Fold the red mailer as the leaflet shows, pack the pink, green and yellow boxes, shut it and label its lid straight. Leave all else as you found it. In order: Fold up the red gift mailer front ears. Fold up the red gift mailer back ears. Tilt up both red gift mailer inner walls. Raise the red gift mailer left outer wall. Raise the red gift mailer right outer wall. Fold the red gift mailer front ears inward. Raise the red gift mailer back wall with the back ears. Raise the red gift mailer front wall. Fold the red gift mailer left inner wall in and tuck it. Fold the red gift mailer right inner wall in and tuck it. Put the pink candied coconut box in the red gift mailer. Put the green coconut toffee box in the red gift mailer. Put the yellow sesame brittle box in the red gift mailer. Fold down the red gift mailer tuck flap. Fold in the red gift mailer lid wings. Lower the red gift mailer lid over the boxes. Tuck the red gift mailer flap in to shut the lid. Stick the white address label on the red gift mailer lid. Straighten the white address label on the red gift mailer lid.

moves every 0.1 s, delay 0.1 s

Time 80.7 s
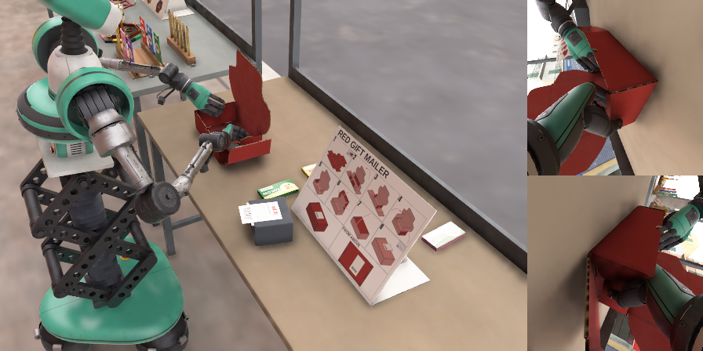C538 R481773640578553534455509589000t518540624i521554626m503549625r488546621l473547608e427740524 L455762686569561538457491590016t513470624i521438625m505440624r487441621l472439609e334726718

Lt502503501i500496501r500495500l500494500
Lt501500501i500501501
Lt500498500m500499500
Li500502500
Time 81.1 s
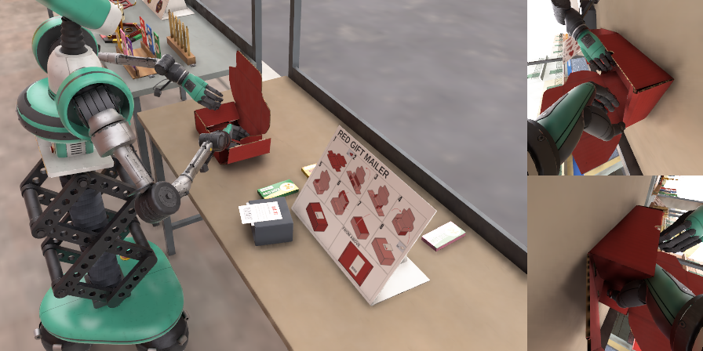C538 R481773640578553534455509589000t517540624i521554626m503549625r488547621l473547608e427740524 L453755686569561539457491590031t515477624i521429625m504432625r487431621l472430609e333723719

Lt500499500
hold
L503502501
hold
hold
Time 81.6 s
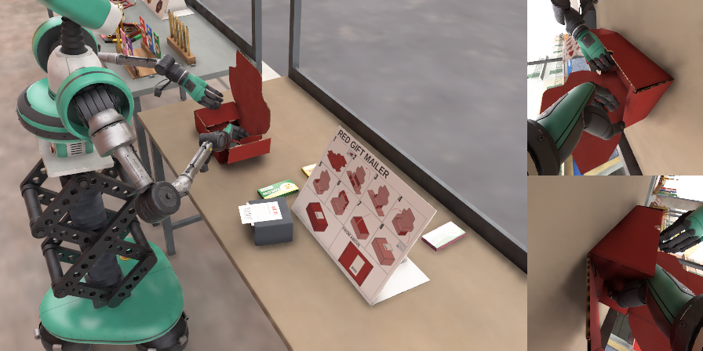C538 R481773640578553534455509589000t517540624i521554626m503549625r488547621l473547608e427740524 L453755686569561539457491590029t515475624i521431625m504431625r487431621l473429609e333724719

hold
L505503500493498506500t500501500m500499500l500499500
L510505501485497511500i500499500r501499500l500498500
L513506501481496514500
